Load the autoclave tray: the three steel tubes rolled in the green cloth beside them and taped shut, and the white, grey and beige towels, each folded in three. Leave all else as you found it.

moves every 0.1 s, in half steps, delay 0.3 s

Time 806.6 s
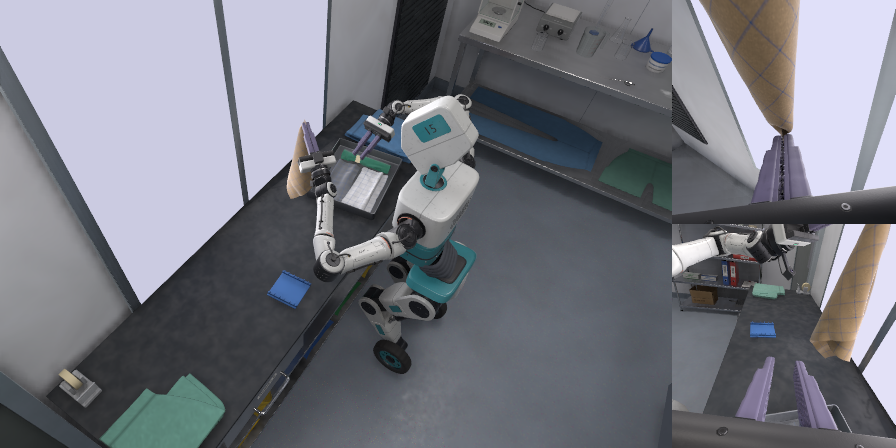C551 R536836611441541431424500565027e649814673 L482779592470457585406500466002e505814460

hold
hold
hold
hold
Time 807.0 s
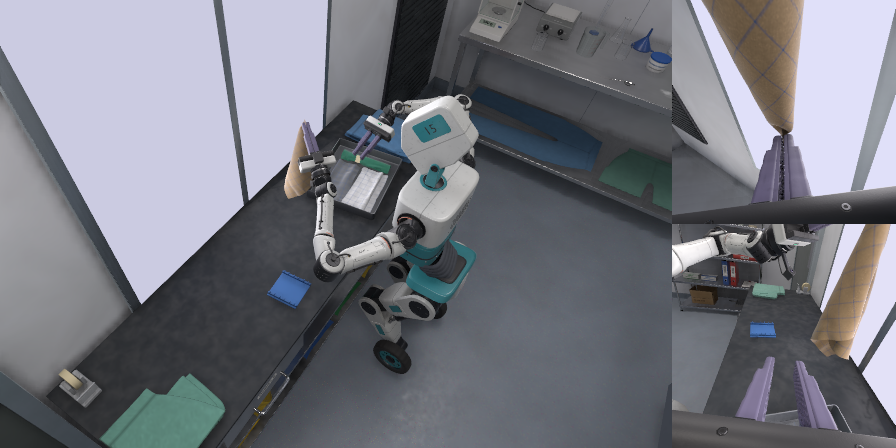C551 R536836611441541431424500565027e649814673 L482779592470457585406500466002e505814460

hold
hold
hold
hold
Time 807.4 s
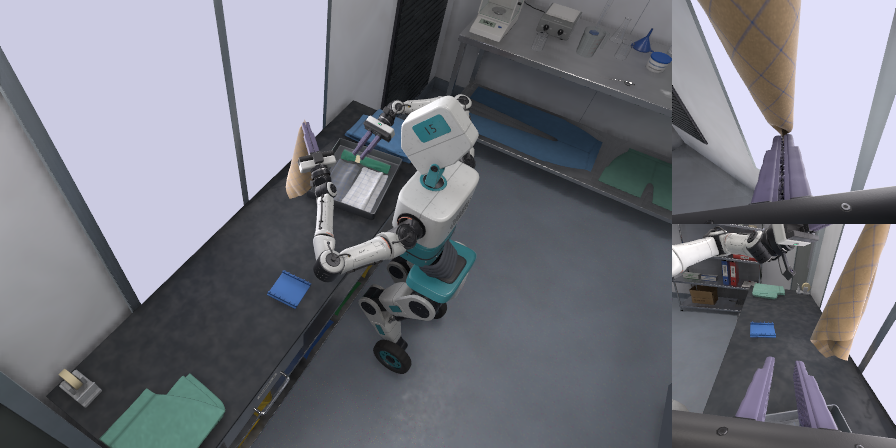C551 R536836611441541431424500565027e649814673 L482779592470457585406500466002e505814460

hold
hold
hold
hold
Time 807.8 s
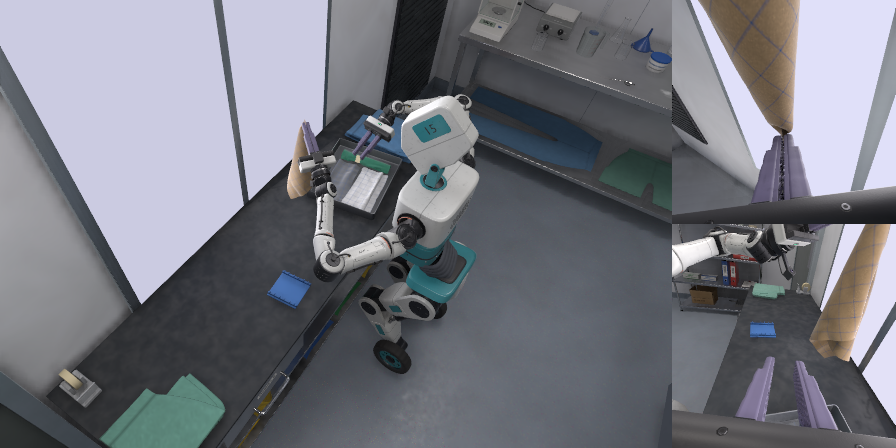C551 R536836611441541431424500565027e649814673 L482779592470457585406500466002e505814460

hold
hold
hold
hold
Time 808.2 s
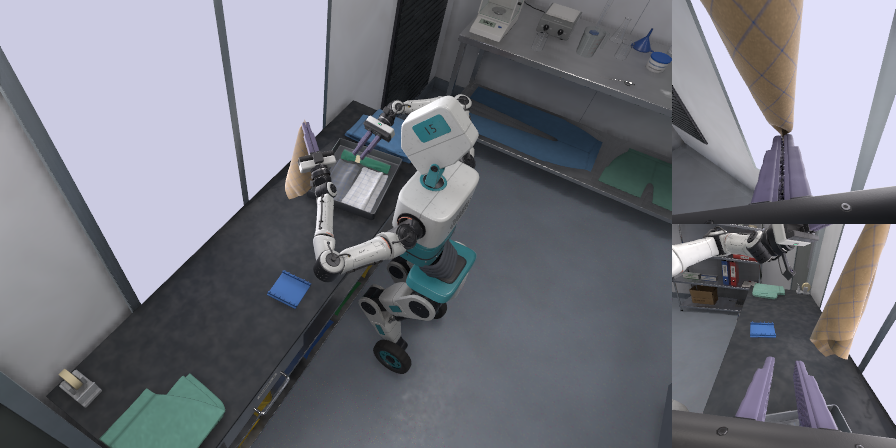C551 R536836611441541431424500565027e649814673 L482779592470457585406500466002e505814460

hold
hold
hold
hold
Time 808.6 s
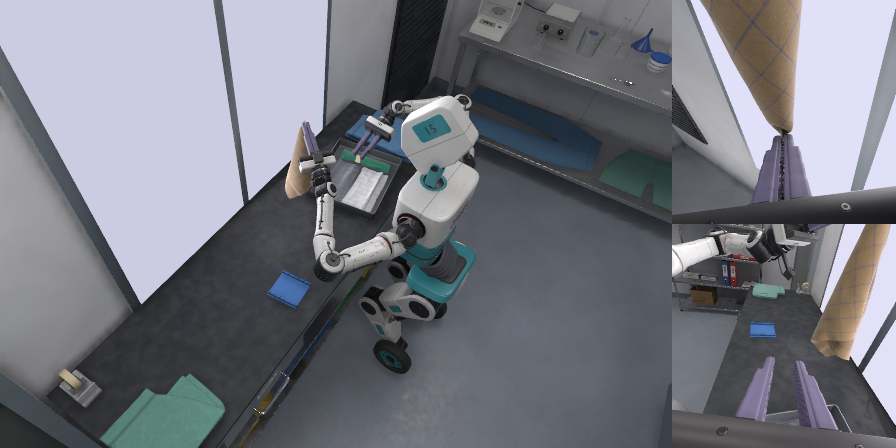C551 R536836611441541431424500565027e649814673 L482779592470457585406500466002e505814460

hold
hold
hold
hold
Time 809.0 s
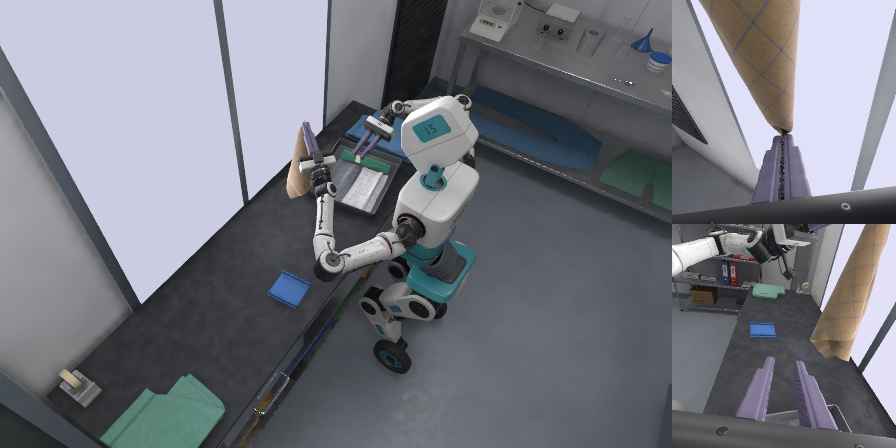C551 R536836611441541431424500565027e649814673 L482779592470457585406500466002e505814460

hold
hold
hold
hold
